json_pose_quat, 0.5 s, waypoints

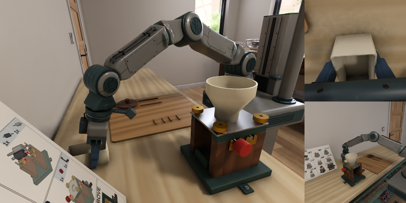R 749 252 21, 26 0 -97, -2 100 0, 57. Base. Camera 667 673 342, -22 -90 -39, -96 26 -6
{"arm": {"position": [0.749, 0.252, 0.021], "rotation": [0.131, -0.013, 0.991, 0.000], "gripper": 0.057}, "base": [0.000, 0.000, 0.000]}

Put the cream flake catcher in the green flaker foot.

{"arm": {"position": [0.739, 0.254, 0.047], "rotation": [0.110, -0.129, 0.985, 0.003], "gripper": 0.047}}
